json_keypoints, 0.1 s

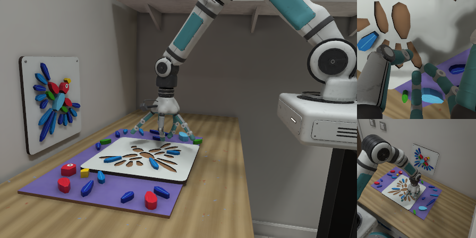R 551 -123 58, 0 0 -100, -3 -100 0, 28, tips 0 -22 147, 112 -36 130, 13 17 146, -13 18 147, -112 -36 130. Base. Camera 335 817 350, 17 -96 -23, -98 -18 5
{"arm": {"points": [550.8, -123.3, 177.9, 551.3, -98.8, 58.0, 550.0, -146.7, 57.8], "thumb": [0.0, -22.4, 146.7], "index": [111.9, -36.2, 129.9], "middle": [12.6, 17.2, 146.4], "ring": [-13.0, 18.0, 146.7], "little": [-111.7, -36.0, 130.1]}, "base": [0.0, 0.0, 0.000]}

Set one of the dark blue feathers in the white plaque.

{"arm": {"points": [577.6, -169.8, 175.7, 581.6, -146.0, 55.7, 573.9, -193.6, 55.7], "thumb": [0.0, -22.6, 146.7], "index": [111.5, -35.9, 130.2], "middle": [12.7, 17.6, 146.5], "ring": [-13.1, 18.6, 146.8], "little": [-112.2, -36.2, 129.6]}, "base": [-0.1, 0.2, 0.000]}
